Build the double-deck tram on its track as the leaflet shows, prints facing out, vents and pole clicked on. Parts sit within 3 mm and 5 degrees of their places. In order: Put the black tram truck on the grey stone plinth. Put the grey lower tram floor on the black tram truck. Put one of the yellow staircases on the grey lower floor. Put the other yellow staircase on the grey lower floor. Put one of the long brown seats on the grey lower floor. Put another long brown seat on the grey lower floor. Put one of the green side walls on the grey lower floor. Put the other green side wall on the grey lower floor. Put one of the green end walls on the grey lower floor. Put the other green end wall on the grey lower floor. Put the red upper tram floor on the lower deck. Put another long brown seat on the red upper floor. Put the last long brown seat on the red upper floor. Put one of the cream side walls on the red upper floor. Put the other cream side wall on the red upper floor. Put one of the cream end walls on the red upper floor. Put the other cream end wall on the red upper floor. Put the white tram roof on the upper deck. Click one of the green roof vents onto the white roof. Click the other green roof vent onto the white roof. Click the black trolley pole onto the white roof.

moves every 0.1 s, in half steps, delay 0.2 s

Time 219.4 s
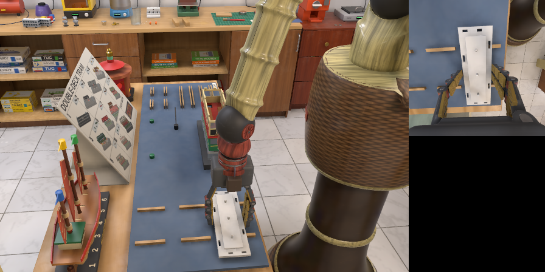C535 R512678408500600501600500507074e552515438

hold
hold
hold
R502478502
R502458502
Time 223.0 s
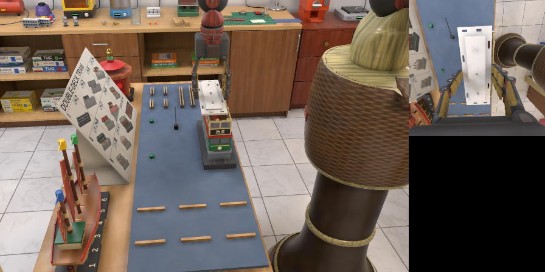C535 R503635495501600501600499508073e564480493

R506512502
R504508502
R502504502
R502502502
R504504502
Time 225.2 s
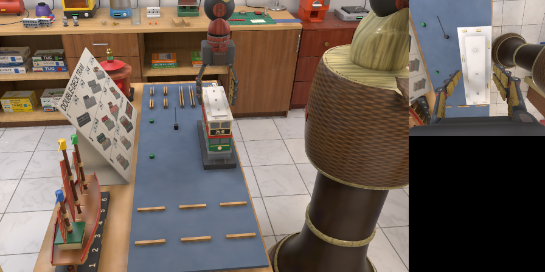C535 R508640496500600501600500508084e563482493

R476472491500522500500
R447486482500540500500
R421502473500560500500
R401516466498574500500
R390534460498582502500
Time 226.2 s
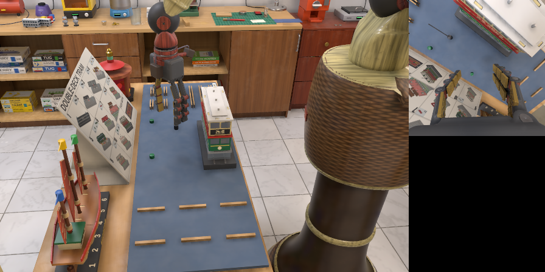C535 R470648482502600501562499422084e542498487

R465580487498530504500
R486576497498514504460
R498560502498504504460
R504538502500500502465
R502516502500498502500
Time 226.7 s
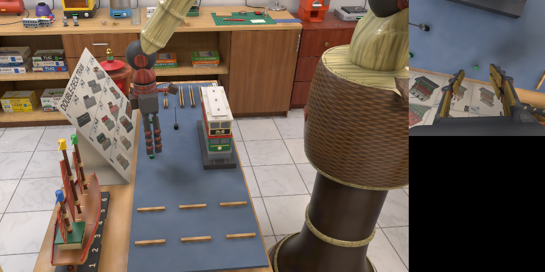C535 R457670478502600501533500406062e527520483

R504506502
hold
hold
hold
R502506502
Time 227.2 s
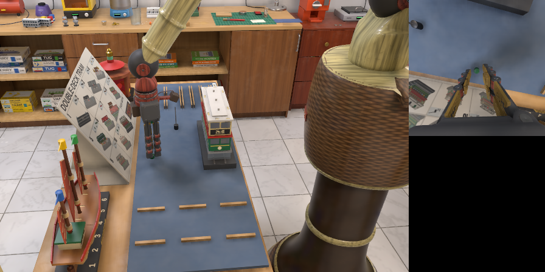C535 R458674478501600501534500406032e526525483

R502514504
R502518504
R502514504500500502468
R504510502
R504502502
hold
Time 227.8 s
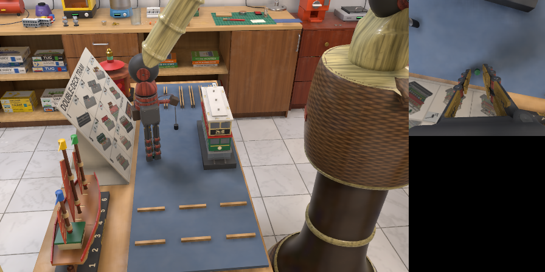C535 R457678478501600501534501406032e525528483

R502496502
hold
hold
hold
hold
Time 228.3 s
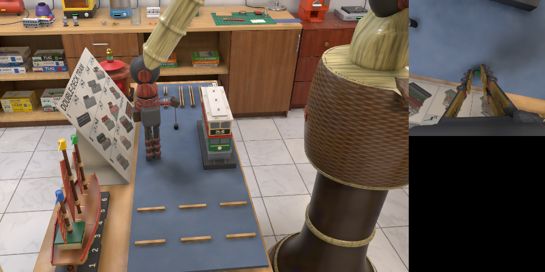C535 R458679478500600501534501406017e525528483

hold
hold
hold
R502478502
R504456502
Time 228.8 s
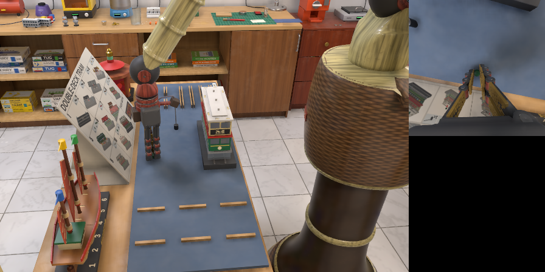C535 R457679478500600501534501406014e525528483

R506426502
R514406503500502498500
R534392505500506498500
R562390506500508498500
R596392506500512498500
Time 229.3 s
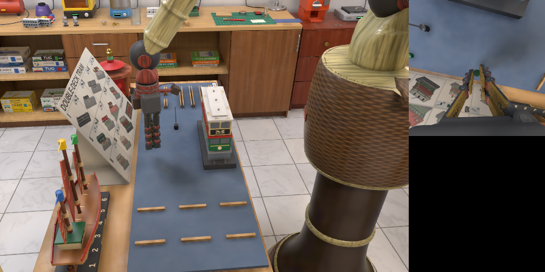C535 R458669478500600501534501406014e529517484

R618394509500518498500
R635400511500520498500
R639404510500520498500
R628432509500518496500
R614462507500516496500
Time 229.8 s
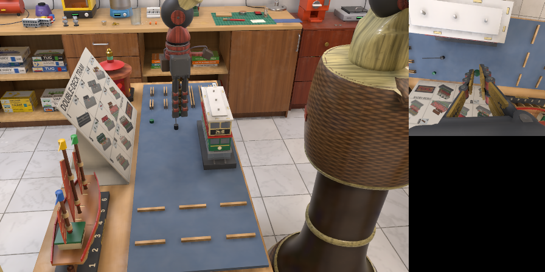C535 R483638480499600501521501402014e552488485

R580486505500512496500
R548496504
R524502503500502496500
R508504502500502498500
R504502502
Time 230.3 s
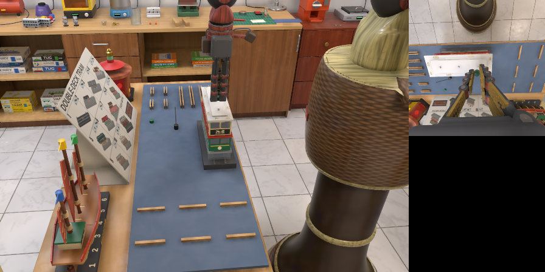C535 R508629481500600501509501400014e571475486

R504500502
hold
R504498502
hold
hold
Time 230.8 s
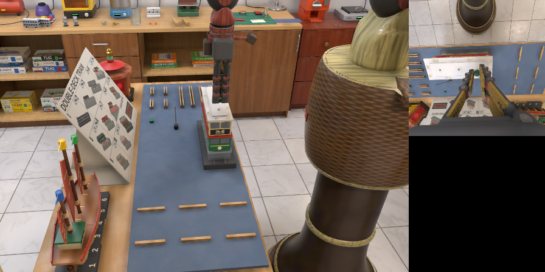C535 R509630481501600501508501400014e570476486

hold
R502504500
R504512498
R504518500
R502518502
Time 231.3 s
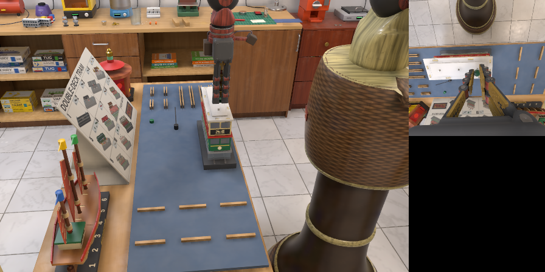C535 R509631481501600501508501400014e570476486

R502516502
R502512502
R502510502
R504508502
R504504502
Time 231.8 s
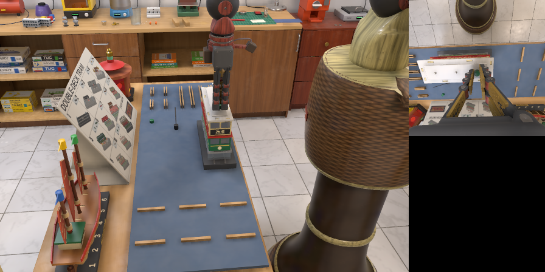C535 R509636481501600501508501400014e567479486

hold
hold
R504506502
R504512502
R504518502
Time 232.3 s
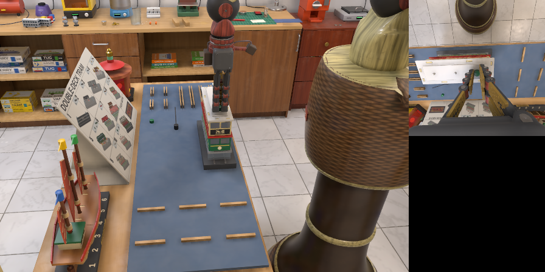C535 R509637481501600501508501400014e566479486

R504522502
R506524502
hold
R506520502
hold
